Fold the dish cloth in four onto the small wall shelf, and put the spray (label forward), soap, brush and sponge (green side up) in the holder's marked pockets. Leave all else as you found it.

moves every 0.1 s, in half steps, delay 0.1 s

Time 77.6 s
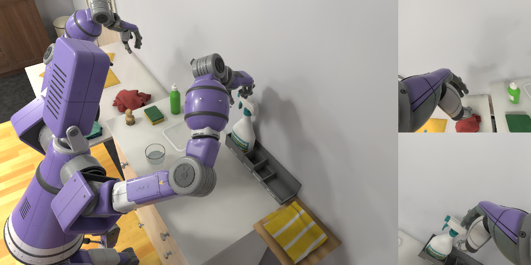C548 R535657433515598510584482552034t515522625i523571625m506571625r490540566e499650349 L434670526507600495447500415032t515477624i523430626m506430625r490460566e361672507

R476528532509502506500t500484500i500516500m500516500
R464542547514502510500t500482500i500517500m500517500
R453552559516504513500t500484500i500516500m500515500
R448558568520504515500i500510500m500510500e510518522
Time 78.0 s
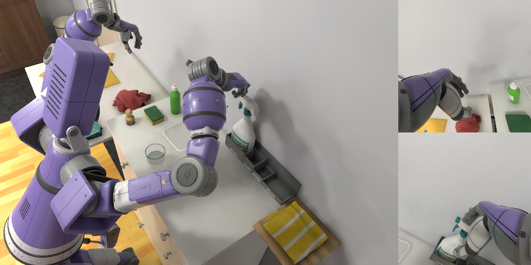C548 R530663440510598517585483549070t515505625i523589626m506589626r490540566e500652351 L434670526507600495447500415032t515477624i523430626m506430625r490460566e361672507

R444560570521506517500e509516523
R445558568521506517500e509520528
R445562568523504516500e510524532
R446562569523504516500e510526535
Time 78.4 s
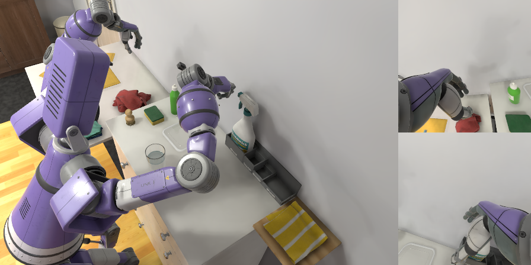C548 R518675455500595531589486543085t515497625i523596626m506596626r490540566e502655356 L434670527507600495447500415032t515477624i523430626m506430625r490460566e361672507

R444562570523504516500e507524539
R443560569523504516500e507528541
R445560568520504515500
R445562568521504517500
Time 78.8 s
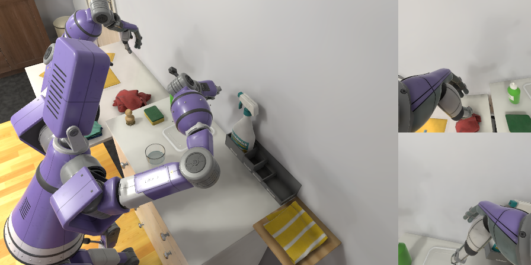C548 R506688470491588546592489539085t515497625i523596626m506596626r490540566e504661364 L434670527507600495447500415032t515477624i523430626m506430625r490460566e361672507

R444562570523504516500
R448562568522506514500
R446562569522506514500e494544558
R443562569523506516500e491546560
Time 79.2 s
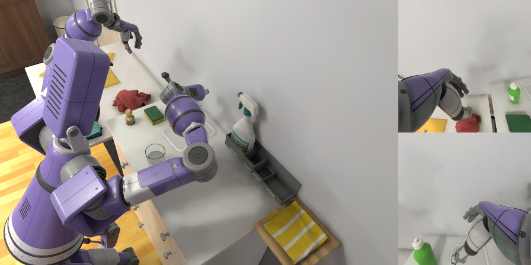C548 R495700485484579559594493534085t515497625i523596626m506596626r490540566e504669375 L434670526507600495447500415032t515477624i523430626m506430625r490460566e361672507

R446558567520504515500e488550557
R450556561519504513500e486554554
R458548551517504510500e484548547
R471532535513504508500e487534534
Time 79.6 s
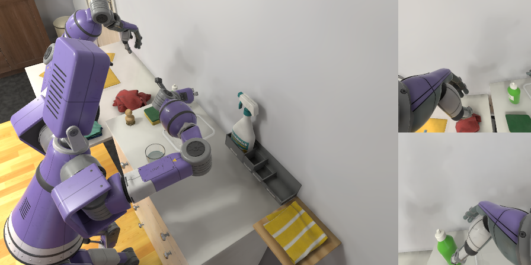C548 R484712498478568570595499531085t515497625i523596626m506596626r490540566e502679387 L434670527507600495447500415032t515477624i523430626m506430625r490460566e361672507

R483520521
R494508509
hold
hold
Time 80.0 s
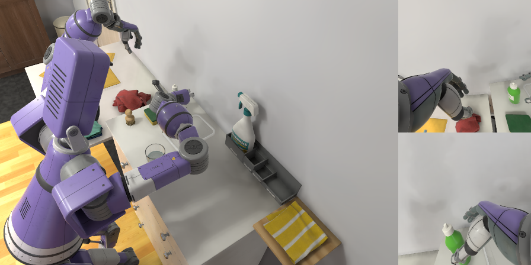C548 R481715502478565573596500529085t515497625i523596626m506596626r490540566e500684392 L434670526507600495447500415032t515477624i523430626m506430625r490460566e361672507

hold
hold
hold
R502500499
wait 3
R497510509t500503500i500496500m500495500
R492520520
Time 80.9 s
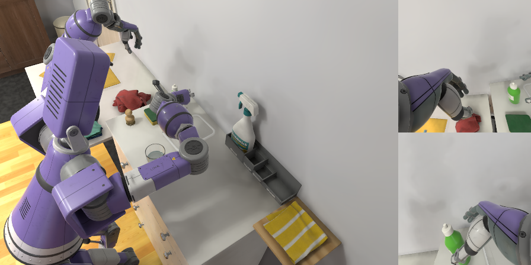C548 R481715503478565573596500529083t515497625i523596626m506596626r490540566e500685393 L434670526507600495447500415032t515477624i523430626m506430625r490460566e361672507

R488528525i500496500
R488530528t500503500i500496500m500495500
R489532530i500496500m500495500
R491532528t500503500i500496500m500495500
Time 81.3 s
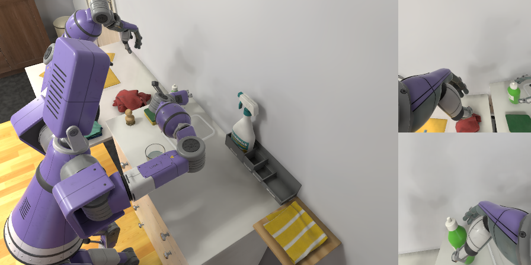C548 R479721508478565573596500530074t515501625i523591626m506590626r490540566e498688397 L434670527507600495447500415032t515477624i523430626m506430625r490460566e361672507

R492528523i500496500m500495500e487514519
R494522519t500502500i500496500m500495500e489508515
R498512511t500502500i500496500m500495500
Ri500496500m500495500
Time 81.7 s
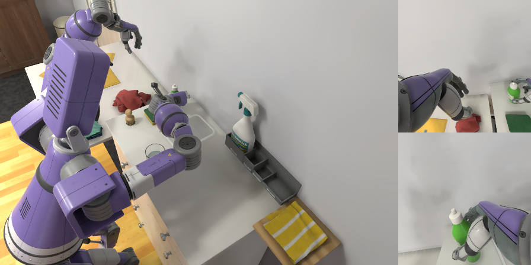C548 R477726512478565573596500530066t515504625i523586626m506584626r490540566e494691401 L434670527507600495447500415032t515477624i523430626m506430625r490460566e361672507

R500500500t500502500i500496500m500495500
Rt500502500i500496500m500495500
Rt500502500i500495500m500495500
Rt500502500i500495500m500494500
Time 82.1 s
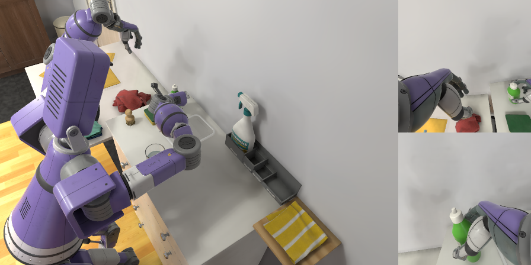C548 R477726513478565573596500529059t515506625i523581626m506578626r490540566e494691402 L434670526507600495447500415032t515477624i523430626m506430625r490460566e361672507

Rt500503500i500495500m500500499
Ri500495500
Rt500503500i500495500m500503500
Rt500503500i500495500
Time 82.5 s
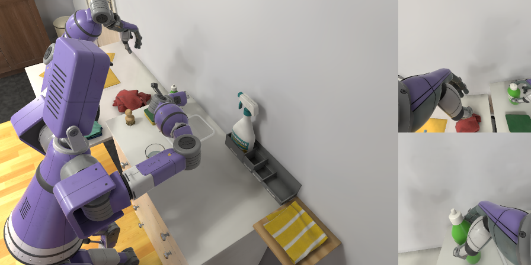C548 R477726513478565573596500529052t515508625i523575626m506577625r490540566e494691402 L434670527507600495447500415032t515477624i523430626m506430625r490460566e361672507

Rt500504500i500495500
Rt500504500i500494500
Rt500505500i501500500
Rt500504499i500497499m500498499
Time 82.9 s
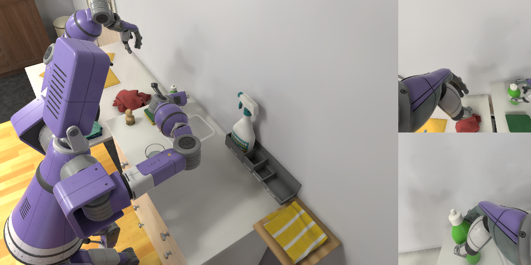C548 R477726513478565573596500529048t515511625i524570626m506578626r490540566e494691402 L434670527507600495447500415032t515477624i523430626m506430625r490460566e361672507

R500498500t501512498i499493498m500494498r500500498
R500482500t501519497i498488497m500490497r500500497
R500460497t502521497i499487497m500491498
R500440478501502502500t503522497i499485497m500490498r500500497e511464485
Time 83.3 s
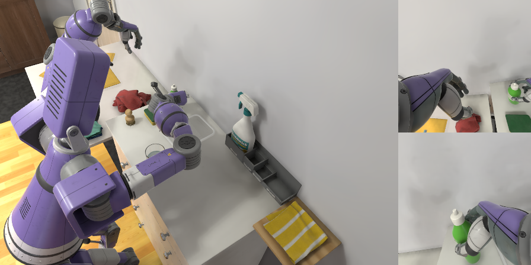C548 R477724513478565573596500529043t514514624i523570625m506574624r490540564e494691402 L434670527507600495447500415032t515477624i523430626m506430625r490460566e361672507

R500434454500506500500r500500497e518456473
R501448421500512500500t504522496e528466453
R502468398500518500500t504523496r500501497e532476444
R514480388500520500500e533486436
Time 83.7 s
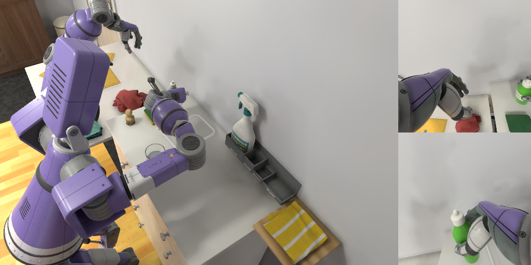C548 R477713501482564574597500523042t514514624i524569626m506573625r490540561e498684396 L434670527507600495447500415032t515477624i523430626m506430625r490460566e361672507

R526478387500520500500e533482426
R540478389498520501500r500501497e532486419
R549478395498520501500e528486415
R561478402500520500500e521490415
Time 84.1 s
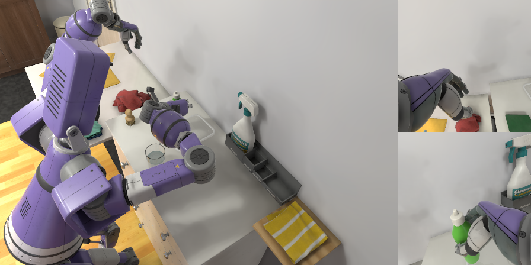C548 R484709478493564576600500509042t515514624i524569626m506573625r490542557e505680381 L434670527507600495447500415032t515477624i523430626m506430625r490460566e361672507

R567478407500520500500e516488411
R568480409498520501500e513490406
R571476406498522501500e507492405
R571478409500520500500e500494405
